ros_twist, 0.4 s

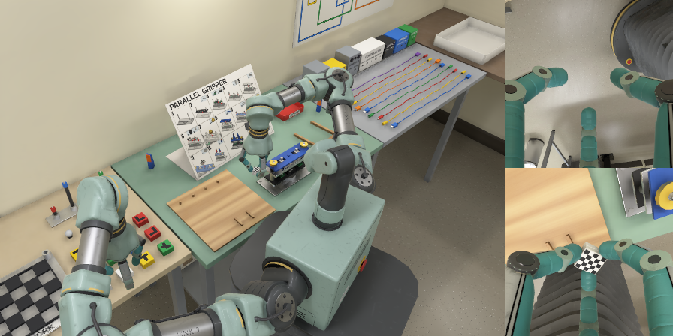R 371 -257 158, 0 1 -100, -91 -41 -1, 23, tips 0 -17 146, 19 10 146, -18 10 146. L 353 321 298, 0 0 -100, 0 -100 0, 50, tips 0 33 147, 29 -16 147, -29 -17 146. Base. Camera -174 648 1130, 39 -63 -67, -84 -55 3

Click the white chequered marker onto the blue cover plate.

right_twist: {linear: {x: -0.031, y: -0.248, z: -0.009}, angular: {x: -0.01, y: 0.01, z: -0.89}}
right_gripper: {position: 0.008}
right_thumb: {thumb_x: 0.000, thumb_y: 0.000, thumb_z: 0.000}
right_index: {index_x: 0.000, index_y: 0.000, index_z: 0.000}
right_middle: {middle_x: 0.000, middle_y: 0.000, middle_z: 0.000}
left_twist: {linear: {x: 0.000, y: -0.002, z: 0.001}, angular: {x: 0.00, y: 0.00, z: 0.00}}
left_gripper: {position: 0.051}
left_thumb: {thumb_x: 0.000, thumb_y: 0.000, thumb_z: 0.000}
left_index: {index_x: 0.000, index_y: 0.000, index_z: 0.000}
left_middle: {middle_x: 0.000, middle_y: 0.000, middle_z: 0.000}
cmd_vel: {linear: {x: 0.000, y: 0.000}, angular: {z: 0.000}}
